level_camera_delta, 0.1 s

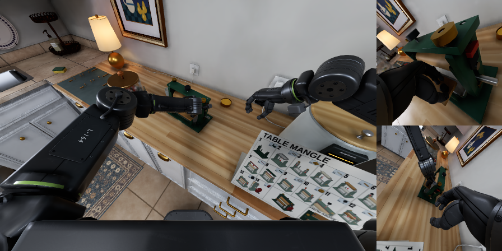R 231 320 303, 0 100 0, -58 0 82, 26, tips 13 20 104, 20 59 105, 5 59 106, -8 34 55, -18 33 50. L 19 539 507, 10 99 10, 35 6 -93, 27, tips 13 -19 105, 20 -59 106, 5 -58 106, -8 -34 55, -17 -33 49. Base. Head 0 52. Camera 657, 0 79 61, 100 0 0

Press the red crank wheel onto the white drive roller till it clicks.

R500500500500500500501t500499500r500500500l500500499 L495476495500500500501t500500500i500500500m500500500r500500499l500500500 B500500500
